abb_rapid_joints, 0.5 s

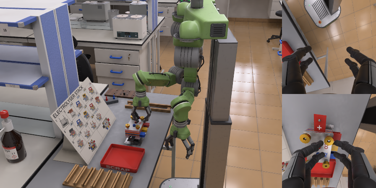R joints -45 -29 61 79 56 -138 -77, 320 62 121, 0 8 -100, -100 7 0, 27, tips 19 -22 146, 18 22 146, -18 20 146, -18 -20 146. L joints 78 -66 55 118 52 -138 -59, 113 347 131, 0 0 -100, -83 56 0, 93, tips 18 54 147, 18 -54 147, -18 -55 146, -18 55 147. Torso joints 829. Base. Camera 179 1517 1076, 8 -88 -48, -100 -8 -4
T_ROB_R: MoveAbsJ [-45.0,-28.6,61.1,78.8,55.7,-137.8,-77.5], vmax, fine, tool0;
T_ROB_R: g_MoveTo 27.2;
T_ROB_R: Set_thumb [18.6,-21.6,146.3];
T_ROB_R: Set_index [18.4,21.7,146.3];
T_ROB_R: Set_middle [-18.4,19.9,145.7];
T_ROB_R: Set_ring [-18.4,-19.8,146.0];
T_ROB_L: MoveAbsJ [77.7,-65.9,55.4,118.1,52.2,-137.6,-59.4], vmax, fine, tool0;
T_ROB_L: g_MoveTo 92.6;
T_ROB_L: Set_thumb [18.4,54.2,146.6];
T_ROB_L: Set_index [18.4,-54.4,146.7];
T_ROB_L: Set_middle [-18.4,-54.6,146.5];
T_ROB_L: Set_ring [-18.4,54.8,146.5];
Set_torso [828.8];
Set_base [0.0,0.0,0.0];

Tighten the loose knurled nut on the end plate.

T_ROB_R: MoveAbsJ [-44.2,-29.8,60.5,80.8,57.6,-140.6,-87.2], vmax, fine, tool0;
T_ROB_R: g_MoveTo 26.3;
T_ROB_R: Set_thumb [18.8,-21.3,146.2];
T_ROB_R: Set_index [18.4,21.2,146.4];
T_ROB_R: Set_middle [-18.4,21.0,146.1];
T_ROB_R: Set_ring [-18.4,-20.4,146.1];
T_ROB_L: g_MoveTo 92.9;
T_ROB_L: Set_thumb [18.4,54.1,146.6];
T_ROB_L: Set_index [18.4,-54.9,146.6];
T_ROB_L: Set_middle [-18.4,-55.1,146.4];
T_ROB_L: Set_ring [-18.4,55.5,146.4];
